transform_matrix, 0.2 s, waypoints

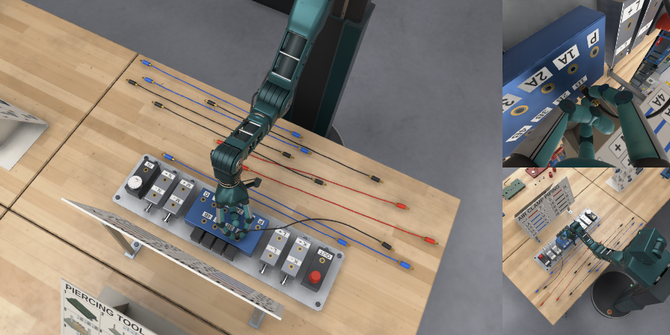R 652 61 74, 58 45 -68, 54 40 74, 21, tips 0 29 106, 12 7 152, -12 7 153. Base. Camera 975 245 1233, -40 -19 -90, -46 89 2
matrix: -0.606 0.544 0.580 0.652 0.795 0.403 0.453 0.061 0.012 0.736 -0.677 0.074; gripper: 0.021; thumb: 0.000 0.029 0.106; index: 0.012 0.007 0.152; middle: -0.012 0.007 0.153
base: 0.000 0.000 0.000

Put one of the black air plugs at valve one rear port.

matrix: -0.606 0.549 0.576 0.652 0.796 0.404 0.451 0.061 0.015 0.731 -0.682 0.070; gripper: 0.026; thumb: 0.000 0.029 0.105; index: 0.017 0.010 0.151; middle: -0.018 0.010 0.152
